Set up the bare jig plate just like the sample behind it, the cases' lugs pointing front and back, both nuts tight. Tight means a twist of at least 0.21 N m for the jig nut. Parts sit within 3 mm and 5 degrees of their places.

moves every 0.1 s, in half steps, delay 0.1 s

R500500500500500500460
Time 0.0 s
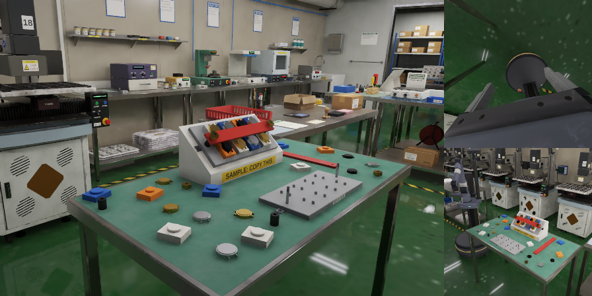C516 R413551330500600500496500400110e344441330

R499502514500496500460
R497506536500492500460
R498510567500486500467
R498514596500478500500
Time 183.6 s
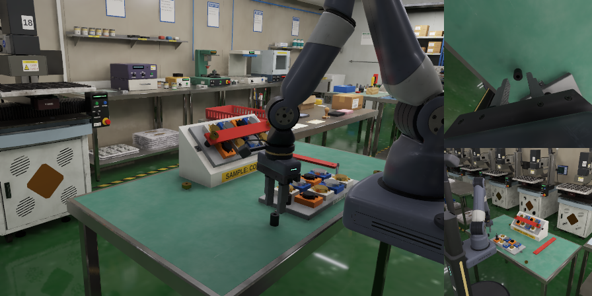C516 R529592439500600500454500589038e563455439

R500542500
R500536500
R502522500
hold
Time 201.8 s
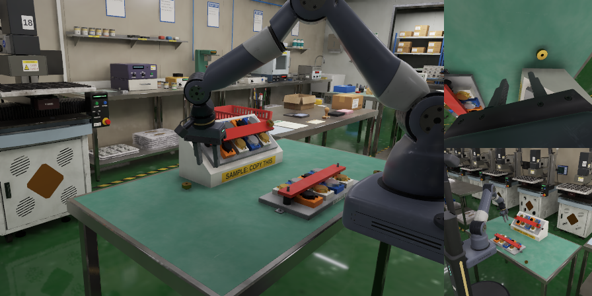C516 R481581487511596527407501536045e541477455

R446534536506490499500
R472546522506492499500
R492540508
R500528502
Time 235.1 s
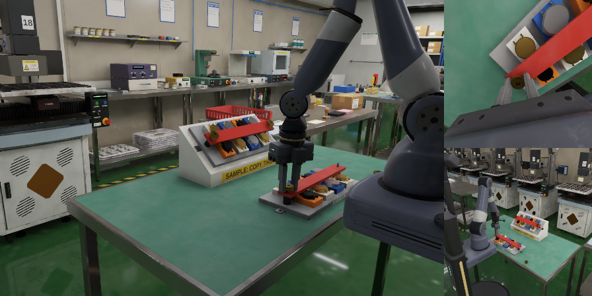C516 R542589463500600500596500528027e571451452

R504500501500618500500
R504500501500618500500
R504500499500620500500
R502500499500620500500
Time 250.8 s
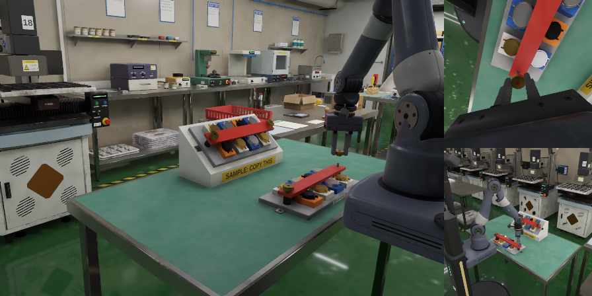C516 R593581519500600500400500507028e603450476

hold
R500502500
hold
hold
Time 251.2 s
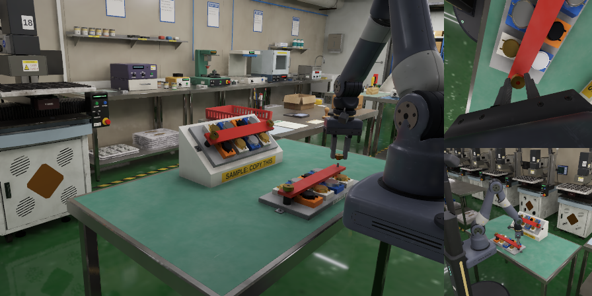C516 R593583518499600500400499507028e603450477

R502498500
R502500500
R502506500
R502514500
R500518498
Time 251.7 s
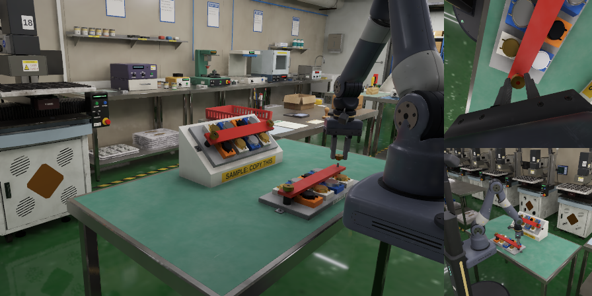C516 R594583519499600500400499507028e603450478

R500518498
R500516500
R500514500
R500508500
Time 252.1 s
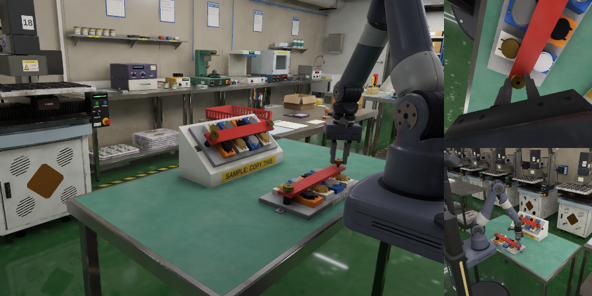C516 R594588519500600500400500507028e602453482

hold
hold
R500504500500530500500
R500504500500564500500
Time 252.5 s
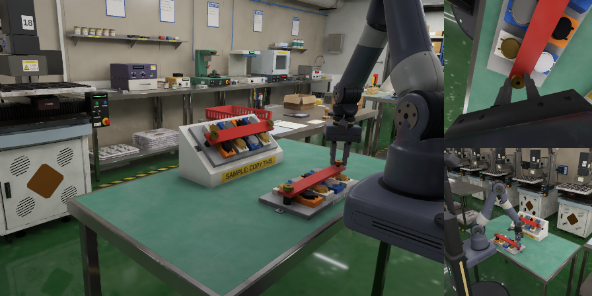C516 R594588519500600500400500510028e602453482

R500504500500590500500
R500504500500604500500
R500504500500610500500
R500504500500610500500
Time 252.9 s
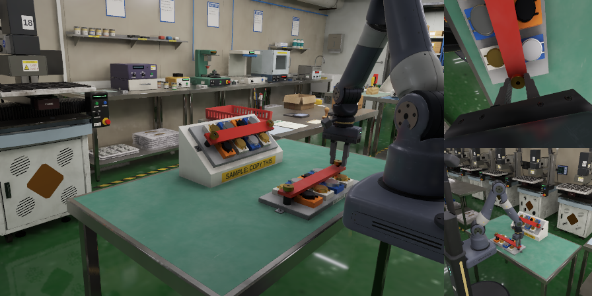C516 R594588519500600500429500570028e602453482

R500504500500612500500
R500504500500614500500
R500504500500612500500
R500504500500610500500
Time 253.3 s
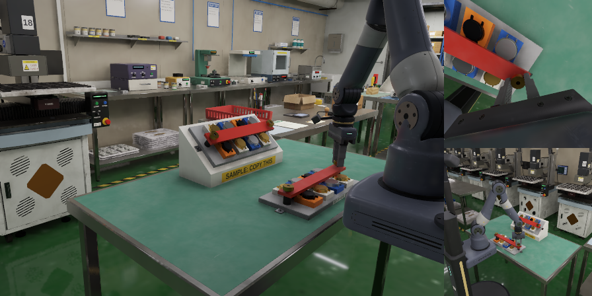C516 R594588519500600500503500600028e602453482

R500504500500612500500
R500504500500612500500
R500504500500612500500
R502504500500612500500
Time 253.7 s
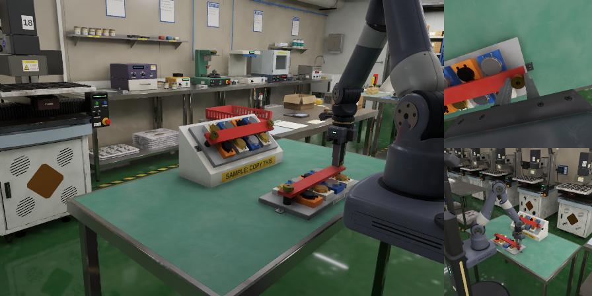C516 R594588519500600500582500557028e602453482

R502504500502610500500
R502504500502612500500
R500504500500612502500
R500504498500610502500
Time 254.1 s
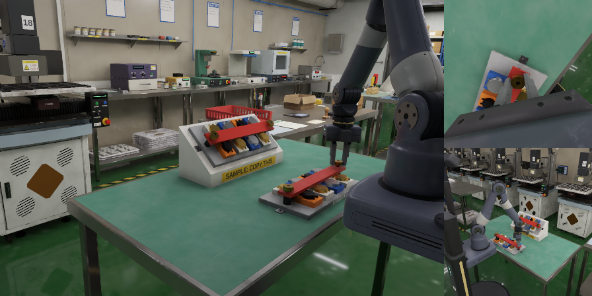C516 R594588519500600501599500488028e602453482

R500504498500612500500
R500504498500612500500
R500504498500610500500
R500504498500610500500
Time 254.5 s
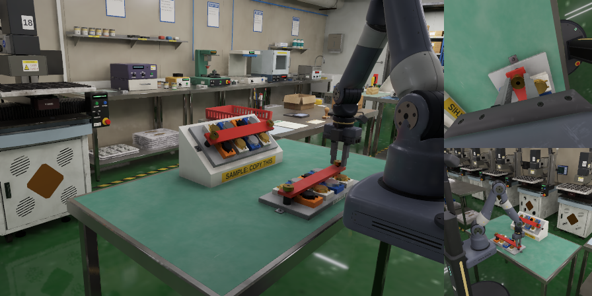C516 R594588519500600500550500413027e602453482

R500504498500610500500
R500504498500612500500
R500504498500612500500
R500504498502612500500
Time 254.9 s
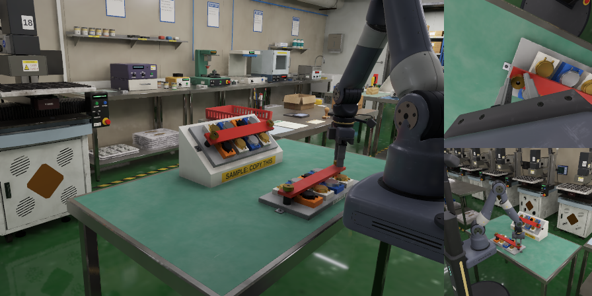C516 R594588519500600500481500402027e602453482

R499504498502612500500
R498504500500608502500
R498504500500580500500
R500504500500552500500
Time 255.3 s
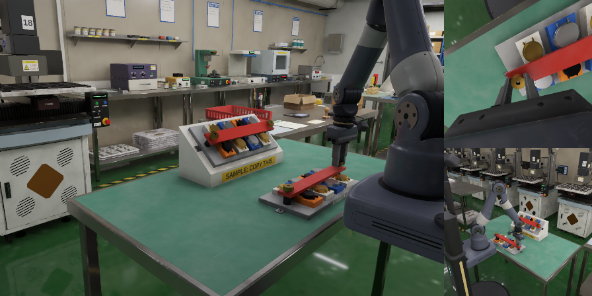C516 R594588519500600500417500444027e602453482

R500504500500526500500
hold
hold
R500500500
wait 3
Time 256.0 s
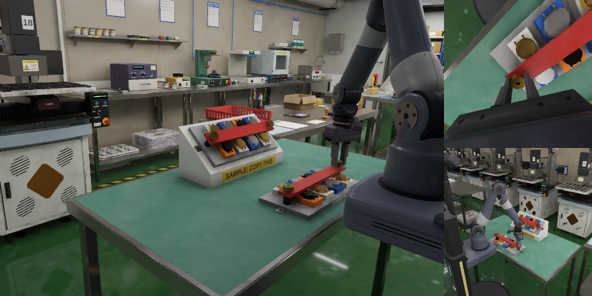C516 R594588519500600500409500459027e602453482

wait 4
R500500500500500500510
R500500500500500500509
hold
hold
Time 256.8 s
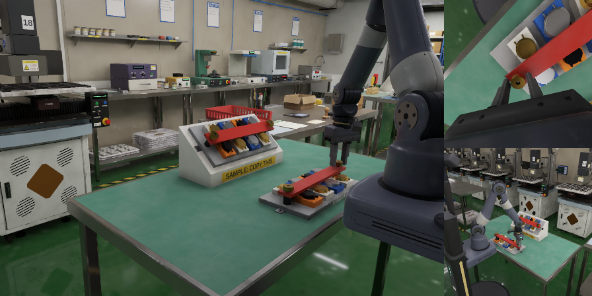C516 R594588519500600500409500459036e602453482

hold
R500500498500482500500
R500500498500452500500
R500500500500420500500
R500500500500398500500
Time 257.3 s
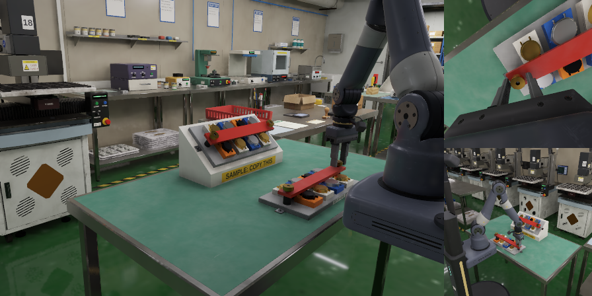C516 R594589518500600500422500438036e602453482

R502500500500384500500
R502498500500380500500
R502498500500380500500
R500500500500382500500
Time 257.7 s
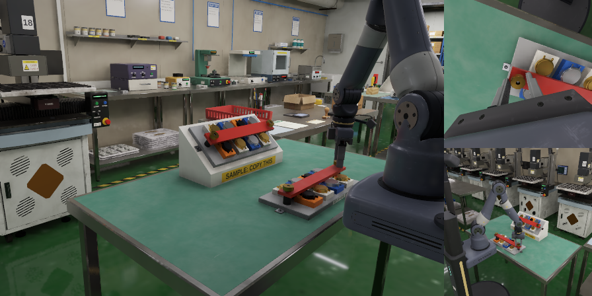C516 R594588519500600500496500400036e602453482

R500500500500382500500
R500500500500380500500
R502500500500380500500
R502500500500382500500
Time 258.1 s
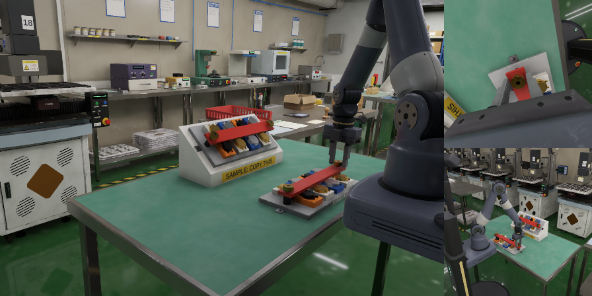C516 R594589519500600501575501434036e602453482

R500498500500382500500
R498498500500382498500
R500500500500382498500
R500500500500382500500
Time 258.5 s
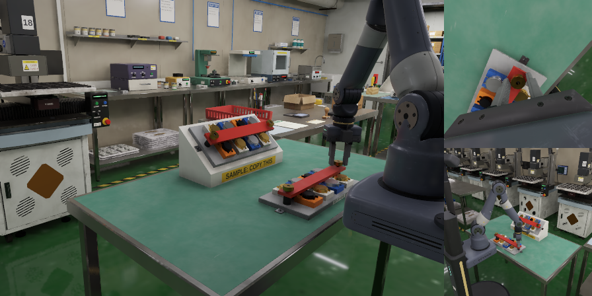C516 R594588519500600501599500516036e602453482

R500500500498382500500
R500500500500380498500
R499500498500380500500
R499498498500380500500
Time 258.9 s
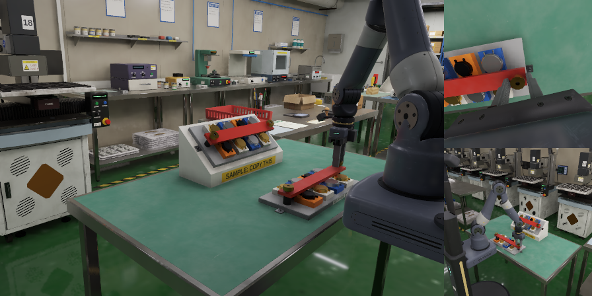C516 R594589519500600500539500592036e602453483

R500498500500382500500
R500500498500382500500
R500500498500380500500
R500500498500382498500
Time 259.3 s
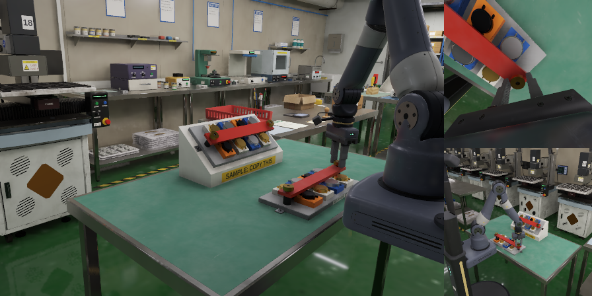C516 R593589519500600500453500588036e602453483

R500500498500382498500
R500500498500382500500
R502498500500402500500
R502498500500434500481
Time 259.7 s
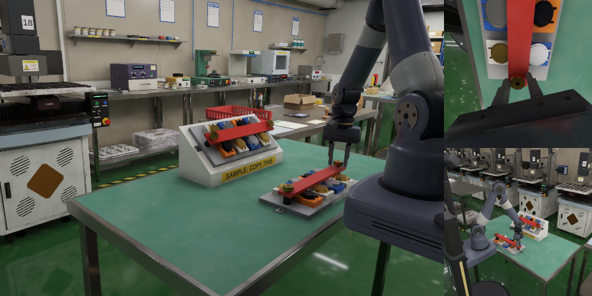C516 R593588519500600500403500526036e602453482

R500500500500464500500
R500500498
hold
hold
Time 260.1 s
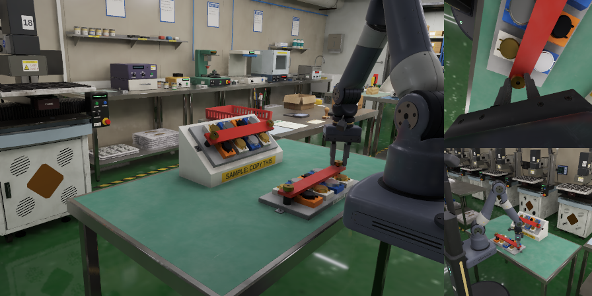C516 R594588519500600500400500510029e602453482

R498500500500520500500
R498500500500550502500
R498500500501580502500
R498500501502604500500
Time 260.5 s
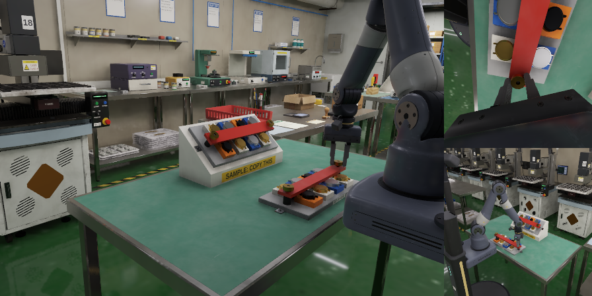C516 R594588519500600500406500534029e602453482

R500500502500616500500
R500500502500620502500
R500500502500622502500
R500500502500620500500
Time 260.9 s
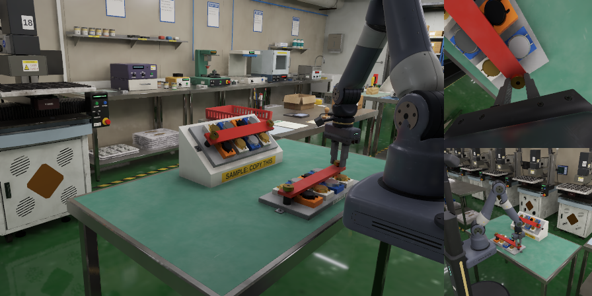C516 R594588519500600500464500593029e602453482

R500500502502620500500
R500500502502620500500
R502500500502620500500
R502500500502618500500
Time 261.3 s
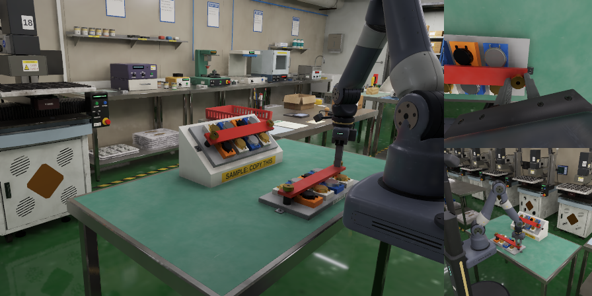C516 R594588519500600500550500587029e602453483

R502500500500618500500
R502500500500620500500
R502500500502618500500
R502500499502620500500
